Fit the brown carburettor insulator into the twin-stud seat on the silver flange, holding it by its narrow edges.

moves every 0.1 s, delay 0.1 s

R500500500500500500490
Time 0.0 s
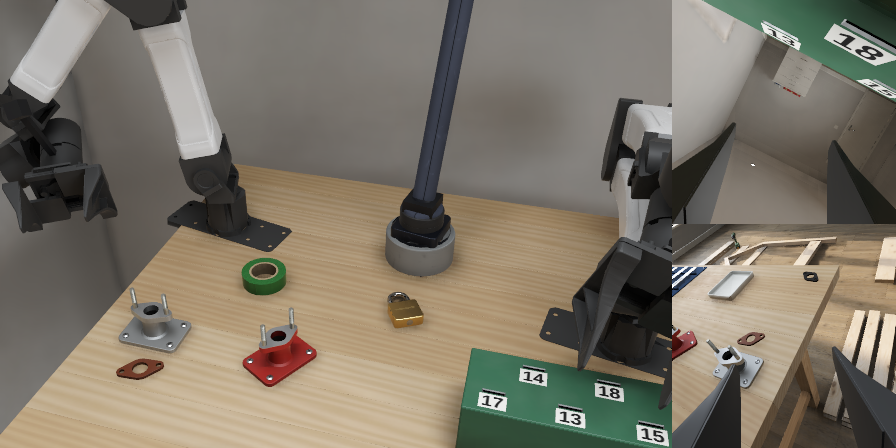C534 R412620435526538411403508475075 L565619365455531416589526462075

R502497497501499504500
R506494493503498511490
R512488486506495521500
R518484479510493530490
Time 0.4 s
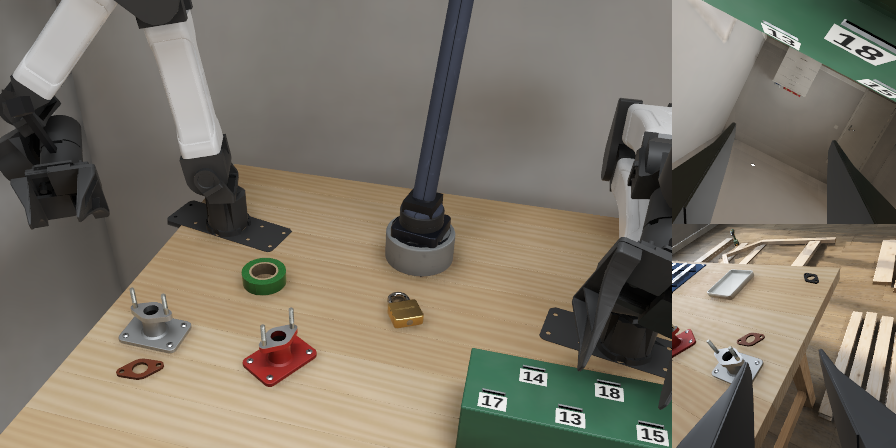C534 R414619434525540412404503474055 L565619365455531416589526462075

R522484472514490537500
R524485467517488540500
R525489462520487541500
R524494460522487542500
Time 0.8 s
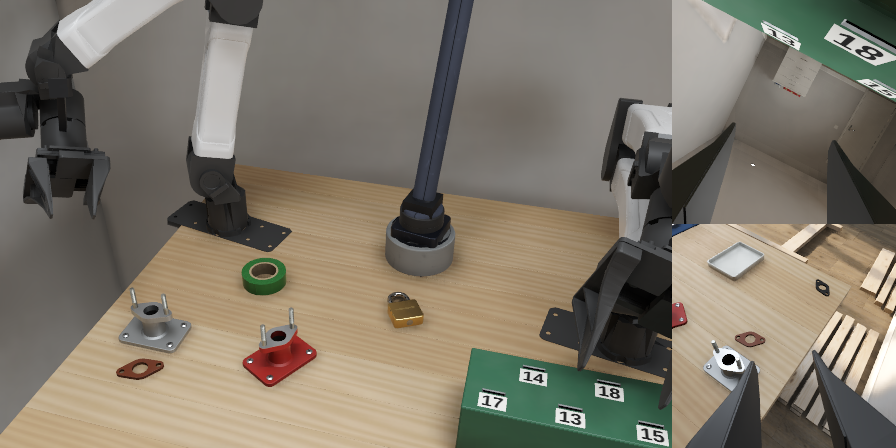C534 R423612427521554419411475460045 L565619365455531416589526462075

R523501459523487542500
R521510460524486542500
R517523462525485541500
R513534466526483541500
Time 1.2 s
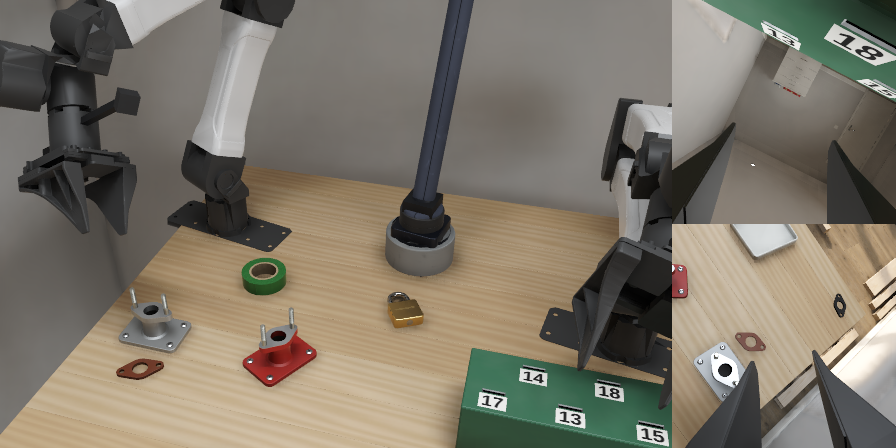C534 R436609414514573434438454436045 L565619365455531416589526462075

R508546472528481540500
R503555479528478539500
R498558487529474537500
R494556495530471534500
